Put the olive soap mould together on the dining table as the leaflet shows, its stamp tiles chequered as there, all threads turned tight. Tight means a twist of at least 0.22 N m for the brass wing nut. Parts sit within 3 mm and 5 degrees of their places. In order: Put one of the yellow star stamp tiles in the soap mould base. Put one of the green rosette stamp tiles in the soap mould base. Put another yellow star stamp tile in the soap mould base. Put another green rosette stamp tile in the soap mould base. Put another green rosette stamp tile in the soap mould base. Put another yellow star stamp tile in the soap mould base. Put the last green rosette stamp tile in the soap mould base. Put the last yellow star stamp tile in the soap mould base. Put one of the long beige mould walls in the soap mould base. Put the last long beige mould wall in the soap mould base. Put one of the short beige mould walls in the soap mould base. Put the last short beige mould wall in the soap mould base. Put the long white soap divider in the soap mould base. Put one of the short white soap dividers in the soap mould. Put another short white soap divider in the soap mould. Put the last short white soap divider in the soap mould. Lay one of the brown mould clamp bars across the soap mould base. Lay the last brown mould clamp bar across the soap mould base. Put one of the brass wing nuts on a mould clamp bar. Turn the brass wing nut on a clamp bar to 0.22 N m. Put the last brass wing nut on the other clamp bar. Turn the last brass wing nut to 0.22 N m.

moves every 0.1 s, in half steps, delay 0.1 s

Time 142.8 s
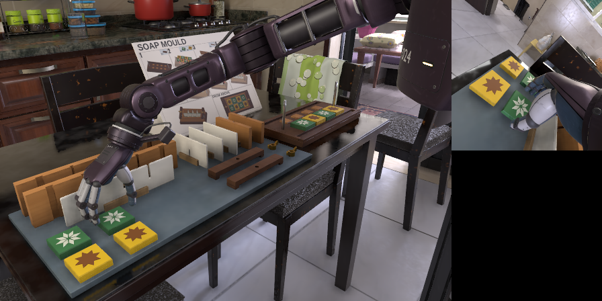C525 R448591382503600497432500426062t513502605i518577605m503577605r490577602l478575592e514529437

R503524497l499496500
R502516499t500504500i500496500m500495500r500494500l499497500
R502508499t499504500i500496500m500495500r500495500l500501499
Rt499504500i500495500m500495500r500495500l500502498
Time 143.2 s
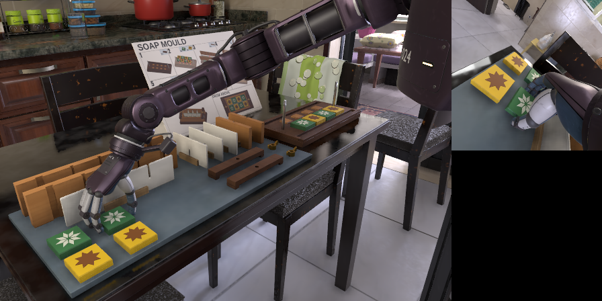C525 R448596382503600497432500426053t513506605i517572605m503571605r490570602l477568593e515532435

Rt499500500r500498500
Rt500499500i500501500m500495500r500501500l499506498
Ri500501500
Rt500501500i500499500m501500500r500500501l500503500
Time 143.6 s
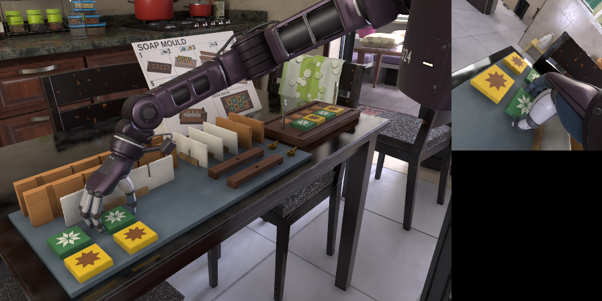C525 R448596382503600497432499426052t513505605i517570605m503569605r489569602l477573592e515532435

Rt500507500i500496500m500499500r500499500l500499500
Rt500514500i500493500m500498500
Rt501516499i500492499m500496500r500498500
Rl500499500
Ri500491499m500494499l500498500
Rr500497500
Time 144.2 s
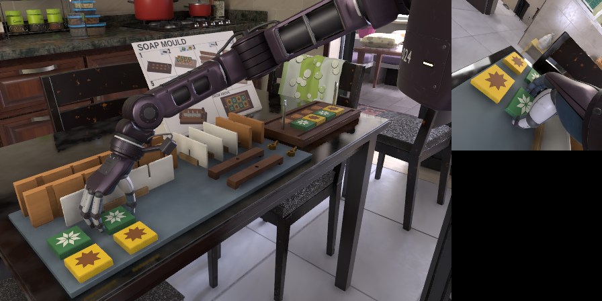C525 R448596382503600497432500426049t513507605i518569605m503569605r489568602l477571592e515532435

hold
Rt500515499m500495500l500498500
hold
R502498499
R502492499
R502478499l500498500
R510452505502504499500
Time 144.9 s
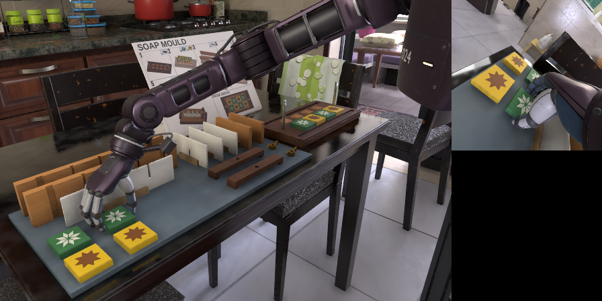C525 R448595382503600497433500426049t513507605i518569605m503569605r489568602l477569592e515532435

R521432517503506497500e508458548
R537424533505510494500e518450563
R551426548507516494500t499515498l500498500
R560432558506520492500
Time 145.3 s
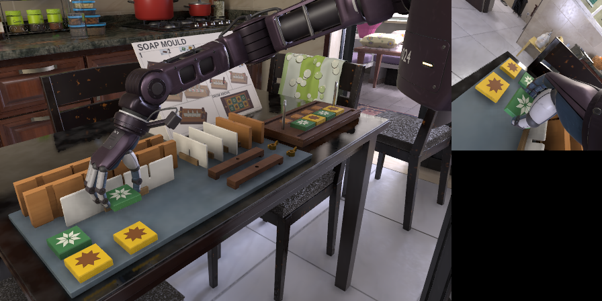C525 R452583386505600499429503429049t513507605i518569605m503569605r489568602l477567592e516524444

R567440566506522492500
R570448569506522492500t501514499r500498499l500498500
R570452571505524490500
R569458572505526490500
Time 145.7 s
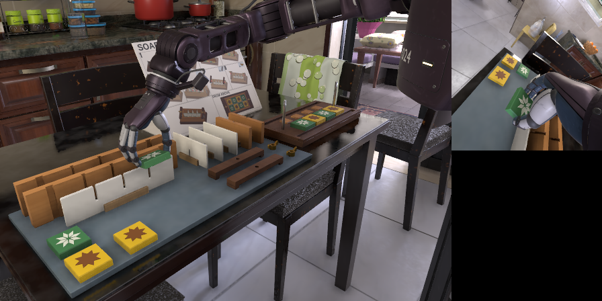C525 R467569402510599503418510443049t511508604i518569605m503569605r489565602l477565592e530514463

R570462576505528490500
R568466578504528491500
R569468580504530491500
R569470580502532493500
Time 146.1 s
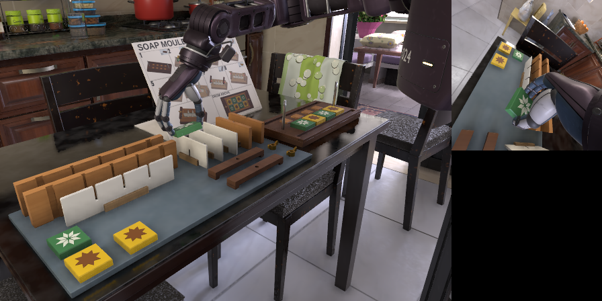C525 R482561419516599503409516462049t512508604i518569605m503569605r490564601l477564592e546508474

R567472583502532493500
R566476585502534493500t502514499r500499500l500501500
R565478587503534495500
R564480586501534496500
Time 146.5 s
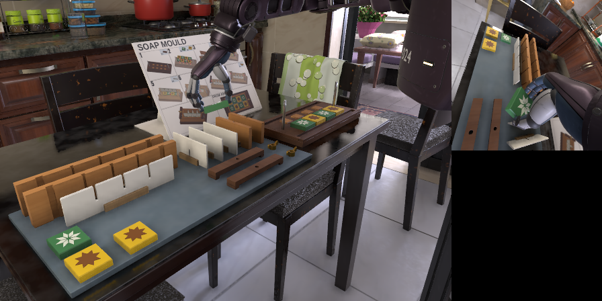C525 R494556435520598500404520482049t512508604i518569605m503569605r490564601l477564592e561502479

R564482586501536496500
R562486586501536498500
R563488588501534498500e591472490
R563490588499534498500
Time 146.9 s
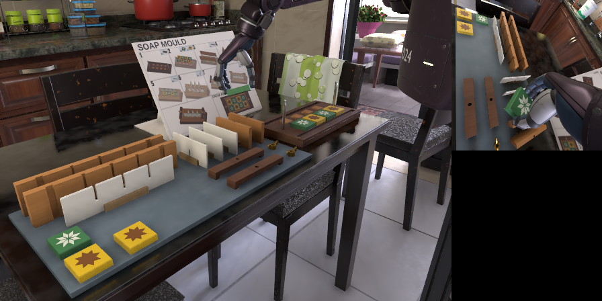C525 R508552454521598495403522508049t512507604i518569605m503568605r490563601l477565592e582493480

R563492588499534498500
R565498589501534498500
R563500588502532499500
R562502586502530499500e554486478
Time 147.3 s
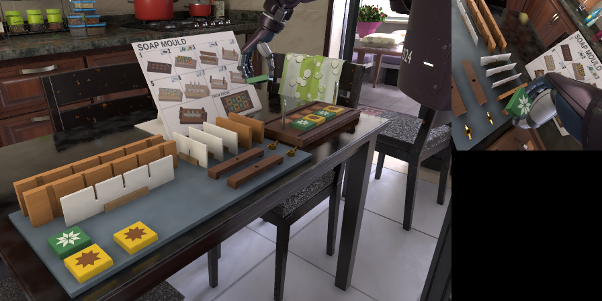C525 R521551473521597489408523532049t512507604i518569605m503568605r490563601l477565592e599488477

R564506586502526499500e546490478
R567510587502524499500e540492480
R566514583502524499500e531498485
R565518581502520501500e522504490
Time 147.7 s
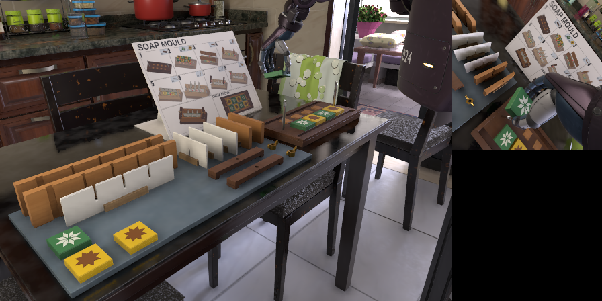C525 R535552493518597486417523550049t512507604i518569605m503568605r490563601l477565592e609485472

R567522581502516501500e518506491
R566524579502514499500e513512494
R568528576500512500500
R567534574501510502500
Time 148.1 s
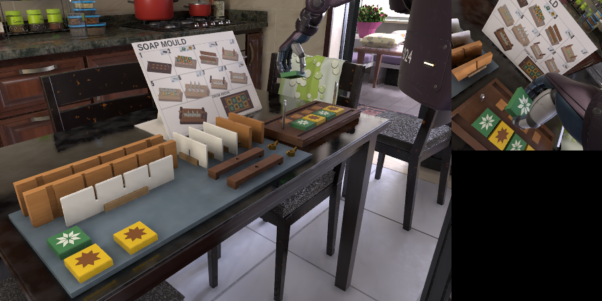C525 R549557511515598484424522561049t512507604i518569605m503568605r490563601l477565592e614487470

R567540572502508499500
R566546570502504499500
R563552567502502499500
R556562559
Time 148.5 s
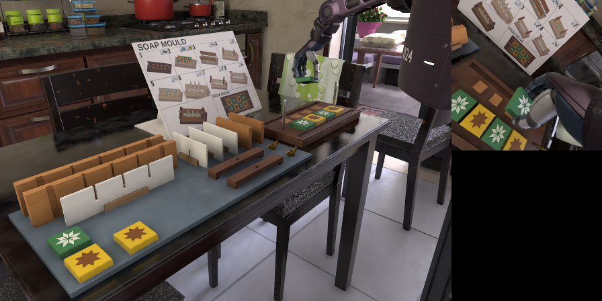C525 R566567529513598483427521565049t512507604i518569605m503568605r490563601l477565592e613497472

R550568550502500501500
R535566534
R515558516
R504542505
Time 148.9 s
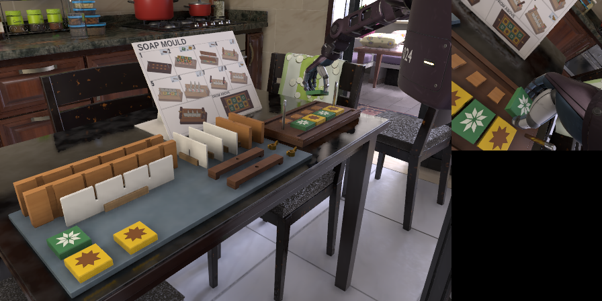C525 R575580538512598483427520566049t512507604i518569605m503568605r490563601l477565592e607507473

R498524501
R499512498t502515499i499491499m501495498r500499500
R499506496
hold
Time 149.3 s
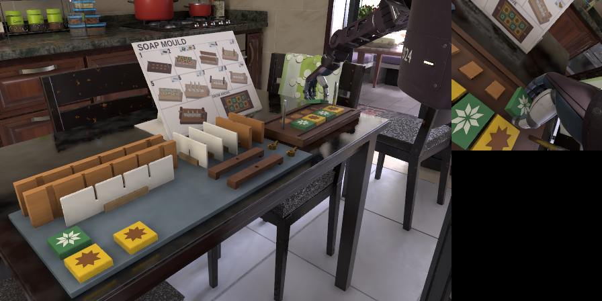C525 R576587539512598484427520565049t513507605i518569605m503568605r490563601l477565592e604513474

hold
hold
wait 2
R496496495
hold
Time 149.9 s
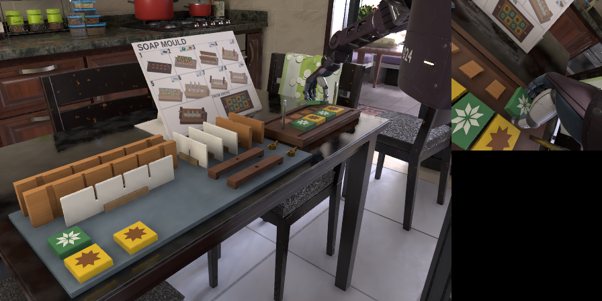C525 R576587539512598484427520566049t514507605i517569605m504568604r490562601l477565592e604513474

hold
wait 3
Rt500515499m500496500r500499500
R497498497
hold
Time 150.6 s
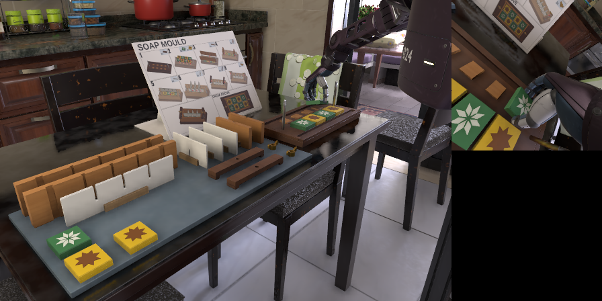C525 R575587539512598484427520566049t514507605i517569605m504568605r490562601l477565592e604513474

hold
R499492496503498497500
R499486496507498496500
R498490494515498494500
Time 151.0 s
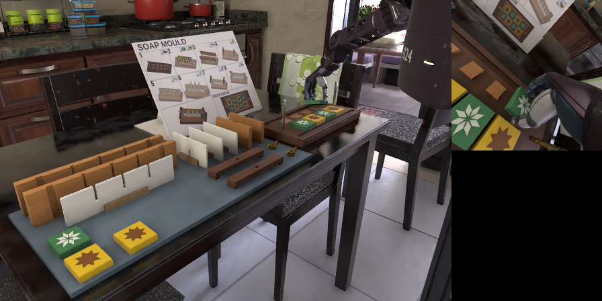C525 R575587539513598485427520565049t513508605i517569605m503568605r490562601l477565592e604512474

R498496492522496490500
R496496493522494490500
R496496493519496493500
R496500493513498496500
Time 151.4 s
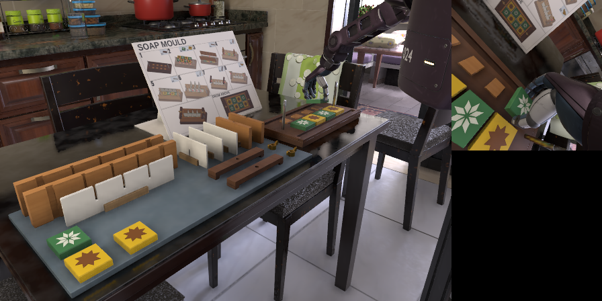C525 R575586539520598498426516566049t513508605i517569605m503568605r490562601l477565592e609506473

R496504495508498498500
R497506497
R497504497t499514499m500495499r500501501
hold
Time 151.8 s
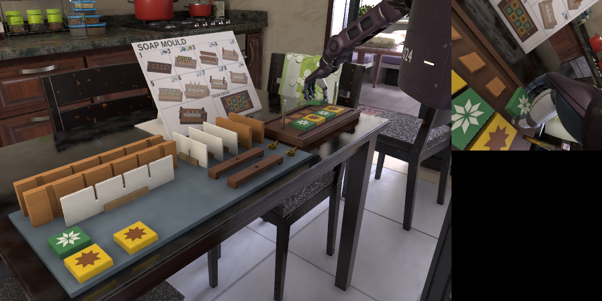C525 R575587539521598505426513566049t513508605i517569605m503568605r490562601l477565592e609503473

hold
hold
hold
R499498498502500499500
hold
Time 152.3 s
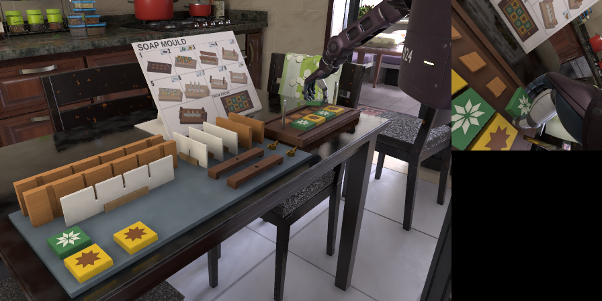C525 R575587539521598505426513566049t512508605i517569605m503568605r490563602l477565592e609504473

Rt502514499
hold
hold
R497502497501502498500t502524496i500487498m500493498
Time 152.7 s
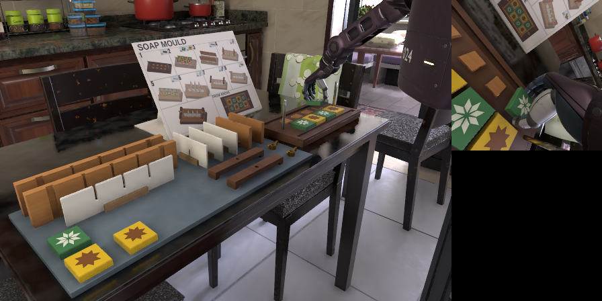C525 R575587539522597506426512566049t512508605i517569605m503568605r490563602l477565592e609503473

R497504497505502496500t502532493i500482498m501490498l500499500
R497506497507502496500t502533493
R496508495507502496500t502534491i499479496m501488497r500495499l500497500
R496510495i499476495m500488497
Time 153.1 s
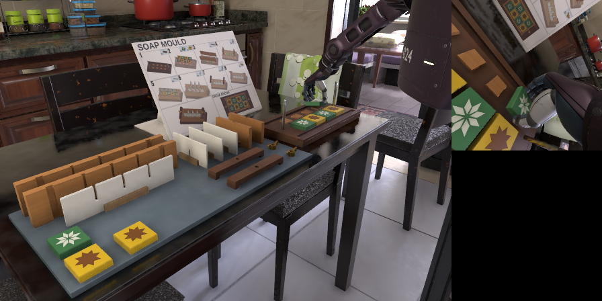C525 R575588539524597508427512567047t512510605i518570606m504568605r490563602l477564592e607501474

R499510496t502525495i499482497m500490498r500497499l500499500
R499506496t501508500i500494500m500497500r500502500l500501500
Rt500499500i501502500m500501500r500505501l500503500
R501504496t500497500i501504500m501504500r500507501l500505500
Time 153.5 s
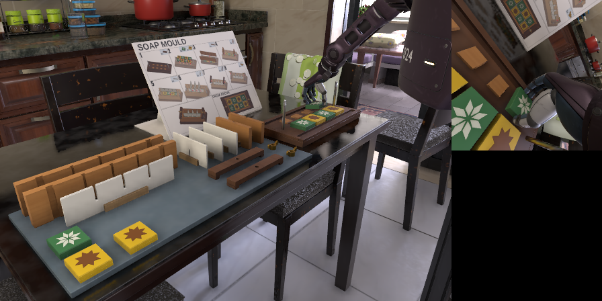C525 R575589539524597511427511567047t512509605i518570605m503567605r490559601l477563592e605501475

Rt500496499i500506500m501506500r500508501l500506500
Rt501492500i500509500m500510501r500513500l501511499
Ri499504500r500511500
Ri499500500m500503501l501506500
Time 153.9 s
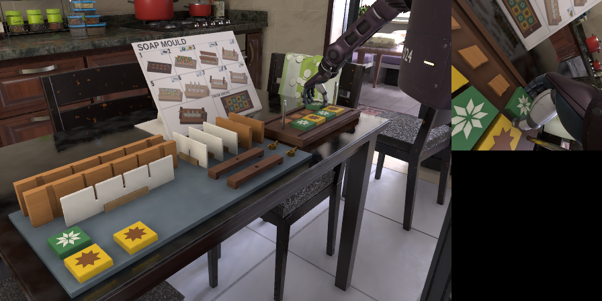C525 R575590539524596510427512567062t512502604i518578606m504575605r489572603l477573591e605501475

Rt501500500
R500498494t500502500m500499500
R502498491l499501500
R502498491t500502500
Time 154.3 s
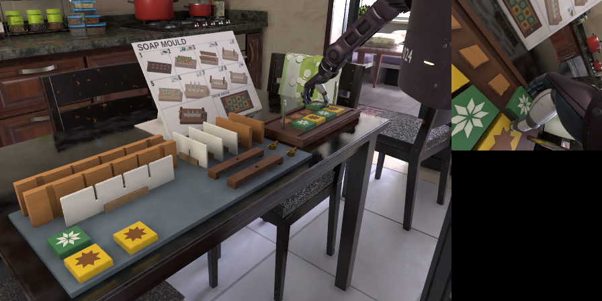C525 R576590538524596510427512567064t513500605i517577606m504577605r489576603l477577591e606501475

R502498491
hold
R501498496
hold
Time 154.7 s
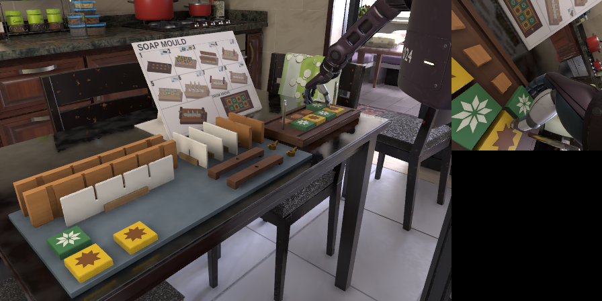C525 R576590537524596510427512567062t512502605i517577606m504576605r489576603l476578591e606500474

hold
R493484496
R487468491r500501500
R479462479500494500500
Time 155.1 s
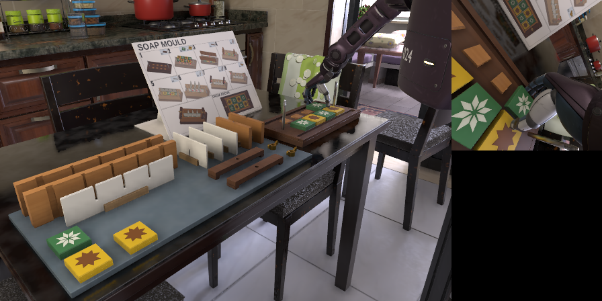C525 R576589537524596510427512567062t512502605i517577606m504576605r489576603l476578591e606499474

R469464463498486501500
R450464442499478502500
R434462423497470503500e521472488
R428464415497466503500e521482488
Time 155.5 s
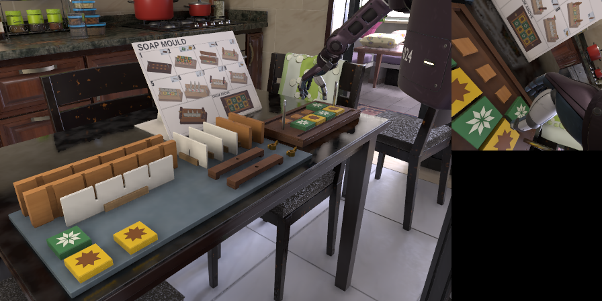C525 R568580529522597512419511558062t512502605i517577606m504576605r489577603l476578591e610490472

R426466411495466504500e518484489
R428472410495466504500
R428476410494464502500
R428480408492464502500
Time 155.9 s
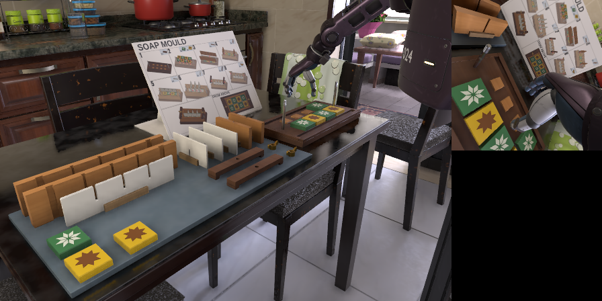C525 R555574513518597514408511539062t512502605i517577606m504576605r489577603l476578591e613487471

R429482406492464502500
R429484406492462502500e482504509
R431486405492464500500
R433490405492464500500
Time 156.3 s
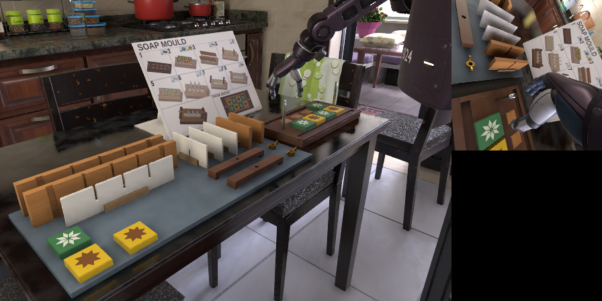C525 R540570494512598514401511512062t512502605i517577606m504576605r489577603l476578591e611486472

R433494405494464500500
R434496407494466500500
R435496404492466500500
R437498404492468500500
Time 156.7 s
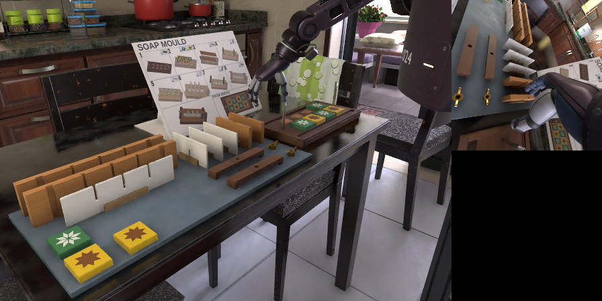C525 R526568473509599512402511485062t512502605i517577606m504576605r489577603l476578591e602488476

R434500402494468500500
R436502406493470498500
R437504404493470498500
R437506404494472500500
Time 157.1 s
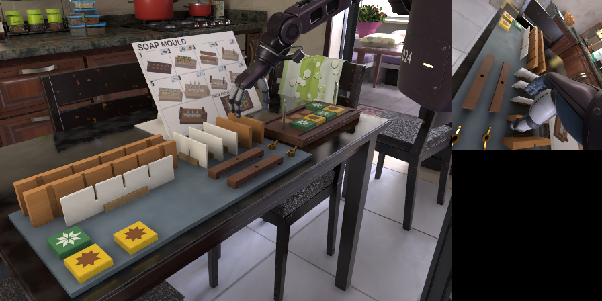C525 R511568451508599509409511460062t512502605i517577606m504576605r489577603l476578591e582496480

R437508404494474500500
R440510407494478500500e403532495
R439510405496480499500e401526487
R439512405496480501500
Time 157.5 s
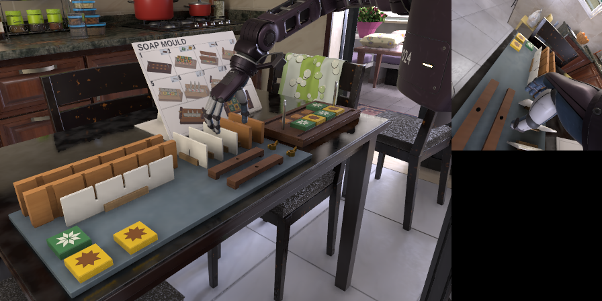C525 R498570430507600506418509443062t512502605i517577606m504576605r489577603l476578591e561503479

R439514405494482502500
R439516405494486502500
R439518405496488501500
R441520405496488501500
